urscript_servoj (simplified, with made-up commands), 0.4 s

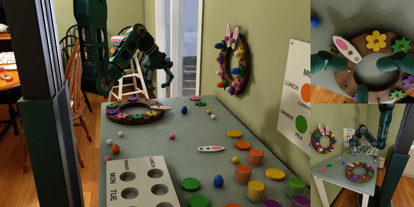R joints -50 -9 137 -27 -97 -145, 282 168 132, 0 1 -100, -100 -8 0, 45, tips 0 -31 137, 27 15 137, -27 15 137. Torso joints 788. Base. Camera 206 -982 521, 6 93 -37, 100 -7 -2
servoj([-0.8806, -0.1543, 2.3886, -0.4754, -1.6895, -2.5355])
rq_move(177)
set_thumb([0.000, -0.031, 0.137])
set_index([0.027, 0.015, 0.137])
set_middle([-0.027, 0.015, 0.137])
set_torso([0.788])
set_base([0.000, 0.000, 0.0000])

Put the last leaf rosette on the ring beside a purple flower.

servoj([-0.8817, -0.1550, 2.3895, -0.4763, -1.6896, -2.5353])
set_index([0.026, 0.015, 0.136])
set_middle([-0.026, 0.015, 0.137])
set_base([0.000, 0.000, 0.1952])
